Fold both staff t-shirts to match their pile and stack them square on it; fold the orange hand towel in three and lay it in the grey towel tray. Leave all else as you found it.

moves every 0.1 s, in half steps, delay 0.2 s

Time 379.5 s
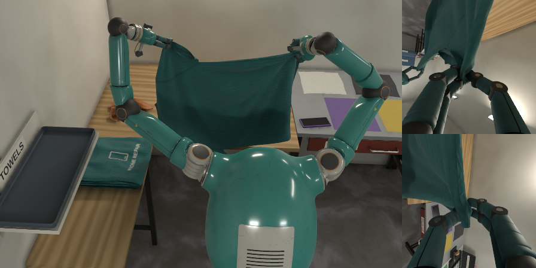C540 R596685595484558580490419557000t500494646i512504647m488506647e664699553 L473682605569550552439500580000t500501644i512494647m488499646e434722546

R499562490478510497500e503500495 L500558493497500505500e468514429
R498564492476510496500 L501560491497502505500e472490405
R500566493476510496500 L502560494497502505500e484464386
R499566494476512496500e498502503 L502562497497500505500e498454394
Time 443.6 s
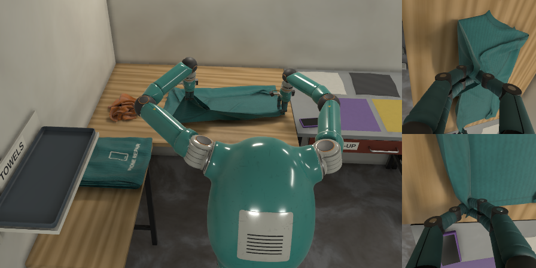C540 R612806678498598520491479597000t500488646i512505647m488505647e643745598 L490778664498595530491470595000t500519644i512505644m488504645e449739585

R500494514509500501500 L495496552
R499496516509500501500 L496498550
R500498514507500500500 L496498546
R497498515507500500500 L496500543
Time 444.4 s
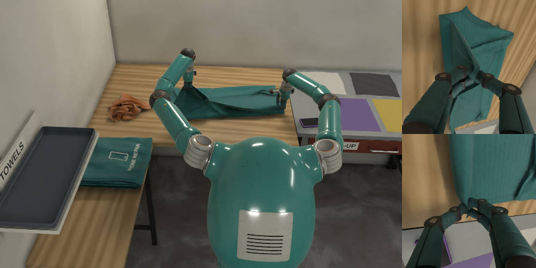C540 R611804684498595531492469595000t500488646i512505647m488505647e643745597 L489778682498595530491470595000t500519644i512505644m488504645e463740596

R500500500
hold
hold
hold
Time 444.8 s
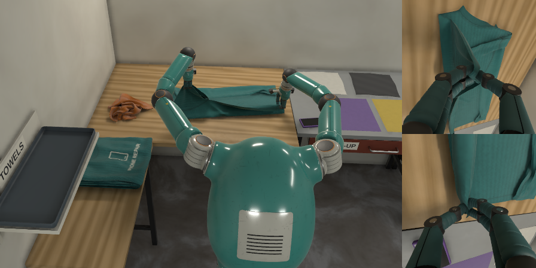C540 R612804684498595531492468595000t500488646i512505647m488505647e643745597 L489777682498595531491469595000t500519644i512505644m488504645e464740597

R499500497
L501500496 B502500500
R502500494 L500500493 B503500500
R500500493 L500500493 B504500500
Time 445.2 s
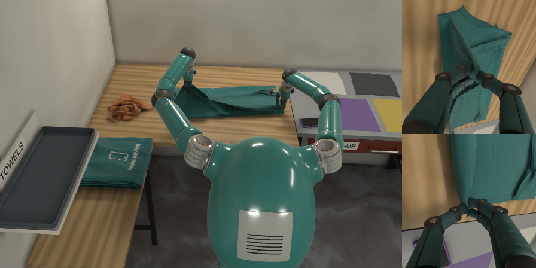C540 R611804684498595531492468595000t500488646i512505647m488505647e643745598 L489777682498595531491469595000t500519644i512505644m488504645e464740597

R499500490 L501500491 B505501500
R500500488 L500498488 B506501500
R502502487 L500502486e485492490 B507501500
R501502484e518492495 L501502484 B508501501
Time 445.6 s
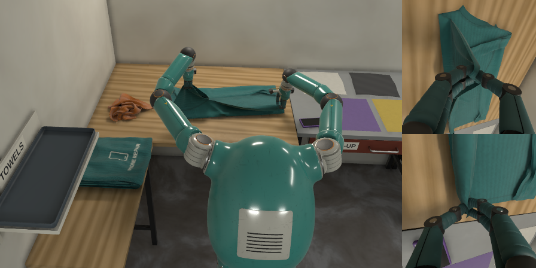C540 R611804684498595532492468594000t500488646i512505647m488505647e646745599 L489777682498595531491469595000t500519644i512505644m488504645e462740598

R500500481e516484494 L501498484 B509501501
R500496481499500502500e516486494 L500498481 B510500500
R500500478e520494492 L500500478 B510500500
R502502475 L501502477 B511501500
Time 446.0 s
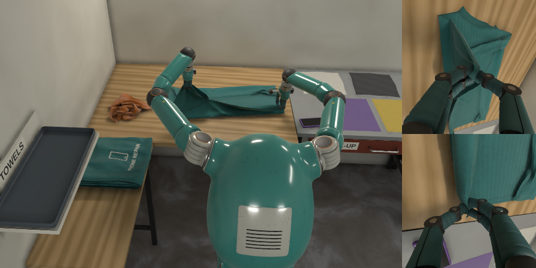C540 R611804684497595531492469595000t500488646i512505647m488505647e650742601 L488777682497595531491469595000t500519644i512505644m488504645e458738599

R500498474 L501498477 B512502500
R500500474 L499502476 B513501500
R500502474 L500502474 B514501501
R502502472 L503500471 B514501501
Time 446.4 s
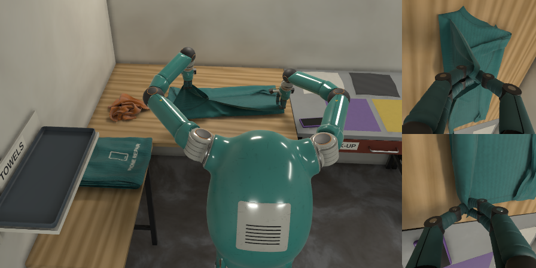C540 R611804684497595531492469595000t500488646i512505647m488505647e655742604 L488777682498595531491469595000t500519644i512505644m488504645e454738601

R503500471 L503500471 B515502500
R502500468 L501500469498500499500 B515502500
R502500468 L501500469 B516501500
R500500467 L502500468 B516501501
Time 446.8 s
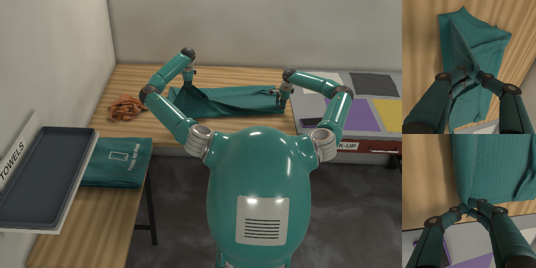C540 R611804684497595531491468594000t500488646i512505647m488505647e659740608 L488777682498595530491469595000t500519644i512505644m488504645e449738604

R502500468 L502500468 B517501501
R500500467 L500500467 B517502501
R499500466498500499500 L500500467 B517502500
R501500465 L501500465 B517502500
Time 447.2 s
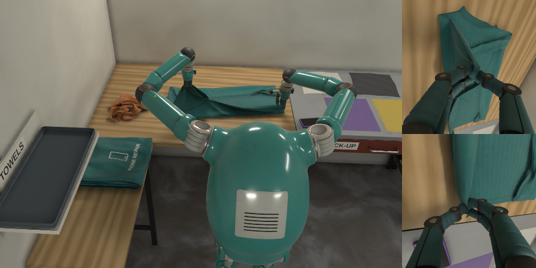C540 R611804685497595531491468594000t500488646i512505647m488505647e664739612 L488777682497595530491469595000t500519644i512505644m488504645e445738606

R503500463e520490484 L501500465 B517501500
R501500465e521488483 L503500466 B517501501
R500500467e517488485 L500500467 B517501501
R501498465 L500500467 B517502500
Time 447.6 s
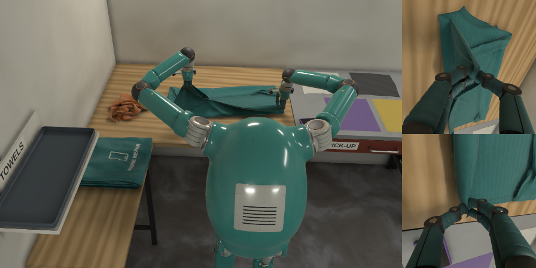C540 R611804684498595531491469595000t500488646i512505647m488505647e668738617 L488777682497595531491469595000t500519644i512505644m488504645e441737609

R501498465 L500500467 B517502500
R501500465 L503502466 B517502500
R500500467499500502500 L502500468 B517501501
R502500468 L502500468 B516501501
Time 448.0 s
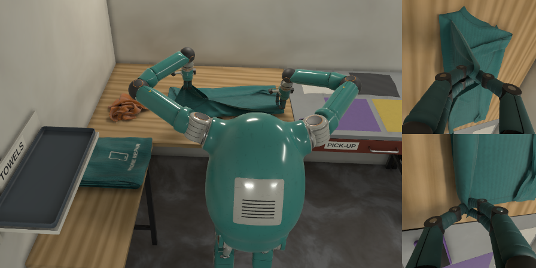C540 R611804684498595531491469595000t500488646i512505647m488505647e671736621 L488777682497595530491469595000t500519644i512505644m488504645e437736612

R501500469 L501500469 B516501501
R501500469 L501500469 B515502500
R501500469 L500500471 B515502500
R501500469 L502500472500502500500 B514501500
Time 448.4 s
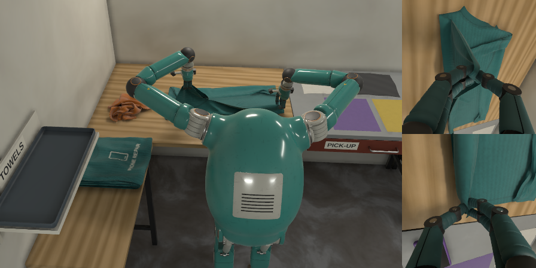C540 R611804685497595531491469595000t500488646i512505647m488505647e674736625 L488777682497595530490470595000t500519644i512505644m488504645e434734615

R502500472 L502498472 B514501500
R502500475 L503498473 B513501501
R501500477 L501500477 B512501501
R501500477 L500502478 B511501500
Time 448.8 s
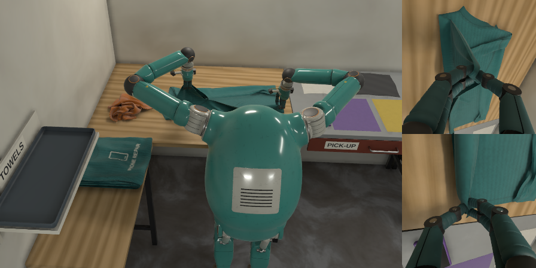C540 R611804685497595531491469595000t500488646i512505647m488505647e676735629 L488777682497595531491469595000t500519644i512505644m488504645e432733617

R501500477 L500500478 B511501500
R500500481 L500500481 B510501500
R501500484 L501500484 B509501500
R501500484 L501500484 B508501500
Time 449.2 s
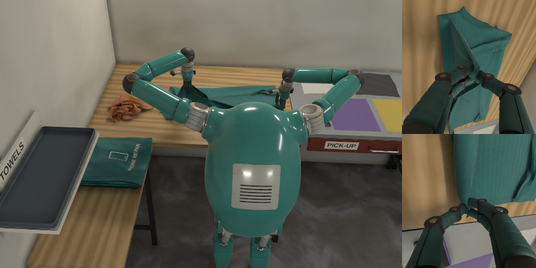C540 R611804685497595531491469595000t500488646i512505647m488505647e677735632 L488778682497595530491469595000t500519644i512505644m488504645e431732619

R500500486 L500498486 B507500501
R499500487 L500500488 B506500500
R501500491 L502500489 B504500500
R500500493 L500500493 B503501500
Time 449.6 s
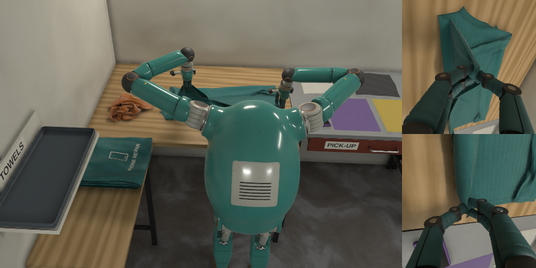C540 R611804685497595531491469595000t500488646i512505647m488505647e678735634 L488777682497595530491469595000t500519644i512505644m488504645e430731620

R500498493e499492497 L499498494 B503501500
L501500496
hold
R501502498
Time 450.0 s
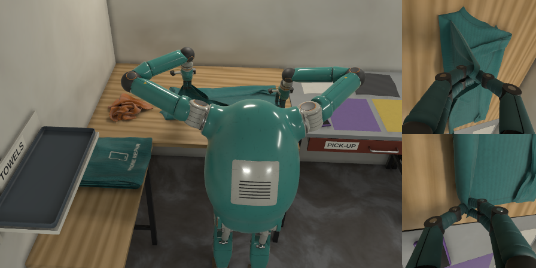C540 R610804685497595531491469595000t500488646i512505647m488505647e678733634 L488777682498595530491469595000t500519644i512505644m488504645e429731620

L498498499
hold
hold
hold
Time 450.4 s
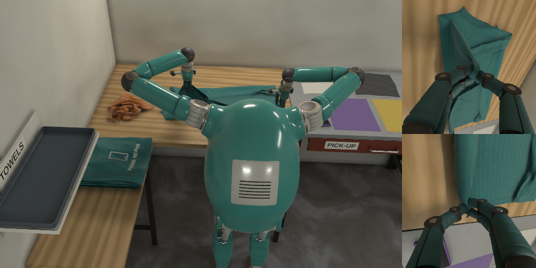C540 R610804685497595531491469595000t500488646i512505647m488505647e678734634 L487777682497595530491469595000t500519644i512505644m488504645e429731620

hold
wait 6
L501500503
R499500504497500501500 L501504513498500499500
R500500507496500499500 L500506526497500501500
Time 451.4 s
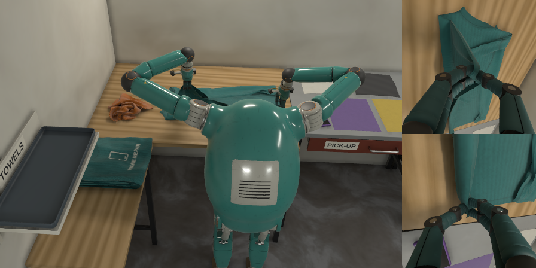C540 R610804685497595531491469595000t500488646i512505647m488505647e678734634 L488777682497595530491470595000t500519644i512505644m488504645e429731620

R501500510494500498500 L500510533494500501500
R501500513493500500500 L499512538496500499500
R501502513493500500500 L500514540496500499500
R501502513491502499500 L500516540494500501500
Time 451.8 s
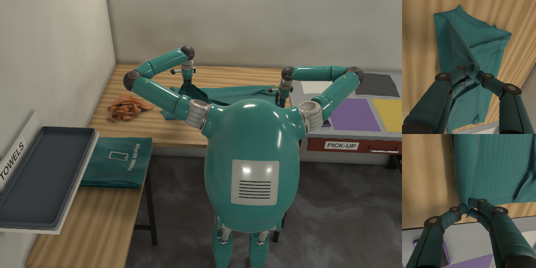C540 R611804687497596527491473596000t500488646i512505647m488505647e677734636 L487779689498596527491473596000t500519644i512505644m488504645e432734626

R501502513491502499500 L499518542493502500500
R500502514491500499500 L497520544494500498500
R500504514491500499500 L497524544496500499500
R501504517491500499500 L497526544494500501500
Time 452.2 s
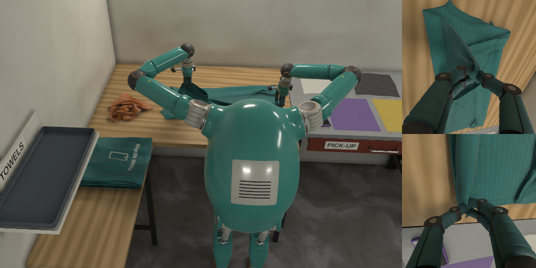C540 R611805690498598519491481598000t500488646i512505647m488505647e674734638 L487784699498598522491478597000t500519644i512505644m488504645e435737633

R501504517489500498500 L497528544493500500500
R499506516489500498500 L497532544496500499500
R497506515491500499500 L496536543496500499500
R498506513491500499500 L495536540494500501500
